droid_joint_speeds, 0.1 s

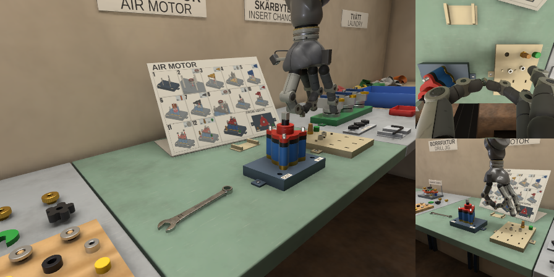R joints 23 44 3 113 -12 27 70, 520 -172 112, 0 0 -100, -5 -100 0, 5, tips 0 -16 158, 30 98 174, 0 12 160, -30 99 175. Torso joints 938. Base. Camera 160 424 250, 76 -58 -28, -62 -78 -7

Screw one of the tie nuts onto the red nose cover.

[-0.18, -0.23, 0.28, 0.22, -0.24, 0.00, -0.45, 1.00, 0.000, 0.000, 0.000, 0.000, -0.012, 0.012, 0.000, 0.000, 0.000, 0.000, -0.019, 0.000, -0.001, 0.000, 0.000, 0.00]
